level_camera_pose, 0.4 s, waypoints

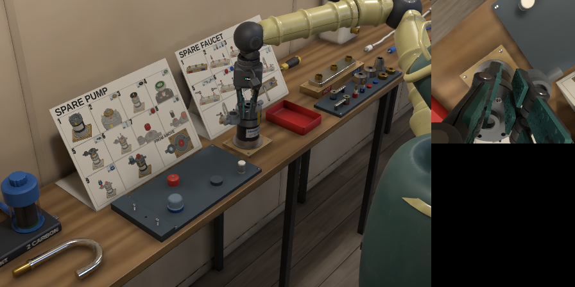R 90 892 1523, 0 100 0, -100 0 8, 16. Camera 1910, 0 55 83, 100 0 0
R523723631500600500400500508016

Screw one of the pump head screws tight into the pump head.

R525723631500600500409500459016
